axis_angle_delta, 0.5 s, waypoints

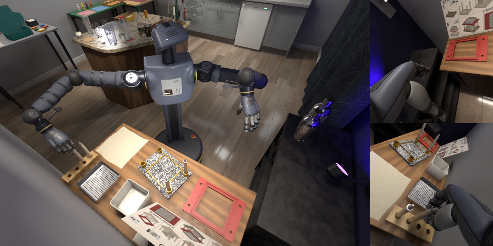R 367 -592 201, 0 0 -100, 68 73 0, 11, tips 15 32 124, 21 58 125, 4 58 126, -13 52 122, -28 55 109. L 478 305 315, 0 0 -100, -100 0 0, 96, tips 15 12 123, 21 -106 124, 4 -106 125, -13 -107 122, -28 -104 102. Base. Camera 972 -70 950, -65 11 -75, 19 98 -2

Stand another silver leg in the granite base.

right position: 0.7 9.0 5.0; rotation: 0.50 -0.78 0.38 0.4; gripper: 0.0; thumb: 0.1 0.8 -0.2; index: 0.0 -0.4 -0.1; middle: 0.0 -0.4 -0.2; ring: 0.0 0.1 0.0; little: 0.0 0.0 0.0
left position: -0.1 0.1 -0.1
base: 0.0 0.0 0.0
